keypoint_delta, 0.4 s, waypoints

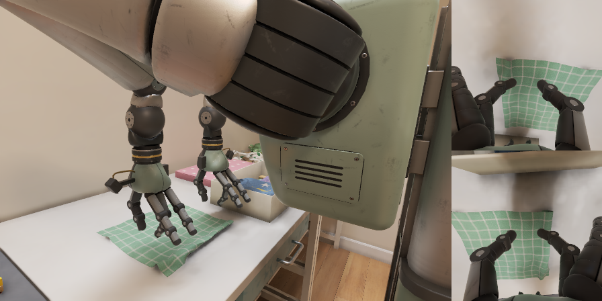R -25 280 690, 4 100 -2, 84 -4 -54, 35, tips 0 -27 145, 23 103 129, 0 26 147, -23 102 129. L -152 279 506, 4 100 -3, -83 5 55, 35, tips 0 27 145, 23 -103 129, 0 -25 146, -23 -102 129. Base. Camera 352, 1 19 98, 100 -5 0

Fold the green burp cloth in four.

R471513519490498507498502503t500499500i500500500m500500500r500500501 L473513519487497507494502502t500501500i500499500m500500500r500500500 B500500500
